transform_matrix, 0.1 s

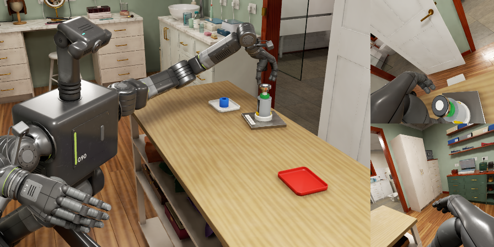R 390 -302 227, 50 65 -58, 87 -42 28, 96, tips 15 -12 123, 21 106 124, 4 106 125, -13 107 122, -28 104 102. L 404 719 186, 0 0 -100, -40 -92 0, 60, tips 15 -10 124, 24 -85 126, 6 -85 125, -10 -40 66, -21 -39 59. Base. Camera 888 -785 699, -46 79 -41, 87 49 -2
right matrix: 0.063 0.866 0.496 0.390 0.638 -0.417 0.647 -0.302 0.767 0.276 -0.579 0.227; gripper: 0.096; thumb: 0.015 -0.012 0.123; index: 0.021 0.106 0.124; middle: 0.004 0.106 0.125; ring: -0.013 0.107 0.122; little: -0.028 0.104 0.102
left matrix: 0.916 -0.402 0.003 0.404 -0.402 -0.916 -0.002 0.719 0.003 0.001 -1.000 0.186; gripper: 0.060; thumb: 0.015 -0.010 0.124; index: 0.024 -0.085 0.126; middle: 0.006 -0.085 0.125; ring: -0.010 -0.040 0.066; little: -0.021 -0.039 0.059
base: 0.000 0.000 0.000

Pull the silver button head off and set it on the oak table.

right matrix: 0.063 0.866 0.497 0.390 0.638 -0.418 0.647 -0.302 0.768 0.276 -0.578 0.227
left matrix: 0.916 -0.402 0.005 0.404 -0.402 -0.916 -0.003 0.719 0.005 0.001 -1.000 0.168; thumb: 0.015 -0.009 0.124
base: 0.000 0.000 -0.001
